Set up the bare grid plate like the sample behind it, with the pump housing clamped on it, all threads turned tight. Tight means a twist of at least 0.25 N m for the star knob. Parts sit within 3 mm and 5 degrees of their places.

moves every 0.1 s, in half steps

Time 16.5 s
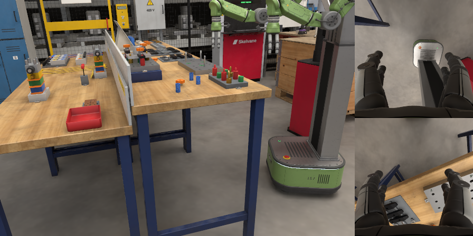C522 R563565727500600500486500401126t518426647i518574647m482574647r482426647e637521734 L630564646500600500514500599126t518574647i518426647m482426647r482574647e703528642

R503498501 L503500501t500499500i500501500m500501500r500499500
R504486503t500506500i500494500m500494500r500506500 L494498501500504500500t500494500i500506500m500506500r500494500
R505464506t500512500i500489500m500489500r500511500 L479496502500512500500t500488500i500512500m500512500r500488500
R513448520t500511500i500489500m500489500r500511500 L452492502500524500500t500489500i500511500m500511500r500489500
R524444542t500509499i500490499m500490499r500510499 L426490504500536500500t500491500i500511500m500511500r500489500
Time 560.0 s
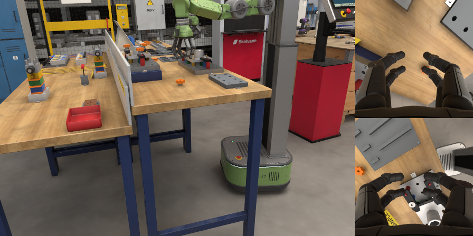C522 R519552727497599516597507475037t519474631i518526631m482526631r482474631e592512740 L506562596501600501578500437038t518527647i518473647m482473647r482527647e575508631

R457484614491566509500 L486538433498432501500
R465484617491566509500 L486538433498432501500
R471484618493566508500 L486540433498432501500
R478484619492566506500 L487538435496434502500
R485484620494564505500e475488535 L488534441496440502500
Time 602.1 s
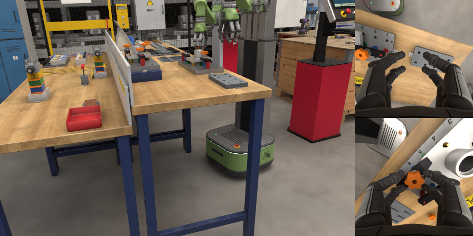C522 R535563700500600500464500407038t518473647i518527647m482526646r482474646e565524767 L564544611500600500551500414036t519526646i518474646m482473647r482527647e605504673

R501498502500380500500
R502498504500380500500
R502498504500380500500
R499500503500382500500
R499500503500382500500
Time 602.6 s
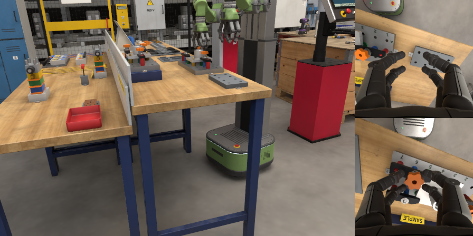C522 R535563700500600500568500426038t518473647i518527647m482526646r482474646e565519768 L564544611500600500551500414036t519526646i518474646m482473647r482527647e604504673

R502500504500382500500
R501498502500380500500
R501498502498378501500
R501498502498380501500e501492502
R502498504500382500500e500502500
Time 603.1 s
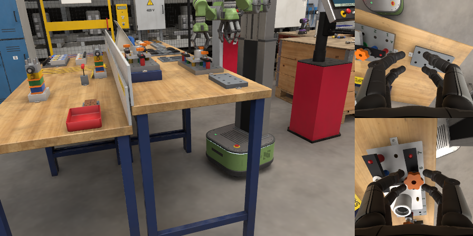C522 R535563700500600500596500528038t518473647i518527647m482526646r482474646e566515769 L564544611500600500551500414036t519526646i518474646m482473647r482527647e604504673

R500498504500380500500
R499498503500380500500e500496500
R501500502500380500500e499500498
R501500502498382501500e499504498
R502498504498380501500e501502502
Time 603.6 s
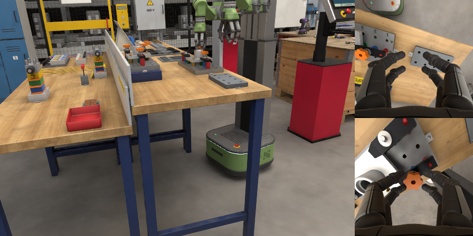C522 R535563700500600500518500598038t518473647i518527647m482526646r482474646e565515769 L564544611500600500551500414036t519526646i518474646m482473647r482527647e604504673

R502498504500380500500e500500500
R502498504500380500500e499500498
R499500503500380500500t500505500i500494500m500495500r500505500e499500498
R499500503498380501500t500511500i500489500m500489500r500510500e500500500
R501498502498406501500t500504499i500494499m500494499r500506499
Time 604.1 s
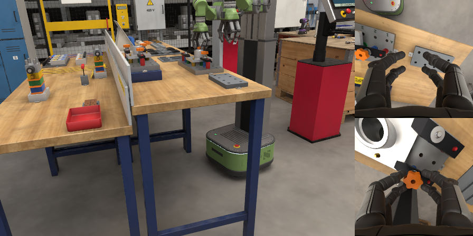C522 R535563700500600500420500560028t518478647i518522647m482521647r482478646e565515769 L564544611500600500551500414036t519526646i518474646m482473647r482527647e604504673

R502498504500454500500t500512495i500481492m500481492r500519493
Rt500521489i500467482m500469483r500532483
R502498504500500500500i500469484m500473485r500529485
Rt499522490i500468483m500472485r500530484
Rt499522489i500467482m500471484r500531483
Rt499525487i500463478m500468480r500534480
